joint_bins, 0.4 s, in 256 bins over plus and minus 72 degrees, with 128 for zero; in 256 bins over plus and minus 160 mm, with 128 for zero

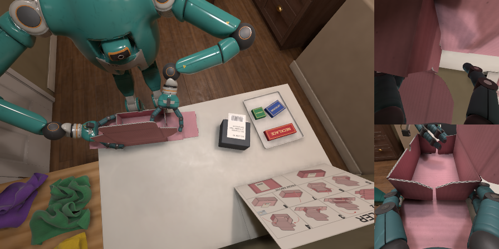R joints 65 72 -71 110 142 -28 6, 430 -80 35, 6 88 -46, 100 -6 0, 126, tips 0 -80 143, 12 72 145, -12 71 146. L joints 74 71 -81 140 7 -64 8, 469 128 59, 75 -31 -59, 28 95 -14, 107, tips 0 63 146, 12 -61 147, -12 -61 147. Torso joints 432. Base. Camera 736 159 751, -35 8 -93, 24 97 0

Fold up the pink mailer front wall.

128 124 133 115 131 113 122 242 128 129 128 128 128 128 128 128 128 156 138 128 121 193 140 109 162 128 122 128 128 140 126 128 140 127 128 128 128 128
